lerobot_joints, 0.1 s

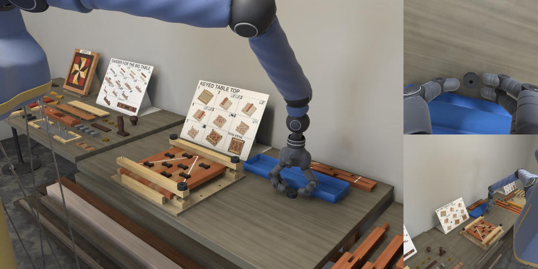R joints 39 83 -81 75 -48 4 6, 449 -899 21, 0 0 -100, 23 97 0, 42, tips 0 -33 158, 15 31 160, -15 31 160. Torso joints 896. Base. Camera -776 -992 724, 88 31 -37, 32 -95 -2
{"j1.pos": 39.3, "j2.pos": 83.0, "j3.pos": -81.0, "j4.pos": 74.7, "j5.pos": -48.5, "j6.pos": 4.4, "j7.pos": 6.4, "grip.pos": 28, "thumb_x.pos": 0.0, "thumb_y.pos": -33.2, "thumb_z.pos": 158.2, "index_x.pos": 15.2, "index_y.pos": 31.2, "index_z.pos": 159.7, "middle_x.pos": -15.2, "middle_y.pos": 31.2, "middle_z.pos": 160.4, "t1.pos": 896.3, "forward.pos": 0.0, "left.pos": 0.0, "turn_left.pos": 0.0}

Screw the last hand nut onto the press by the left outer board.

{"j1.pos": 38.6, "j2.pos": 82.2, "j3.pos": -81.2, "j4.pos": 73.9, "j5.pos": -47.5, "j6.pos": 4.2, "j7.pos": 6.5, "grip.pos": 20, "thumb_x.pos": 0.0, "thumb_y.pos": -24.7, "thumb_z.pos": 158.2, "index_x.pos": 15.2, "index_y.pos": 23.2, "index_z.pos": 159.7, "middle_x.pos": -15.2, "middle_y.pos": 22.7, "middle_z.pos": 159.4, "t1.pos": 896.5, "forward.pos": 0.0, "left.pos": -0.1, "turn_left.pos": 0.0}
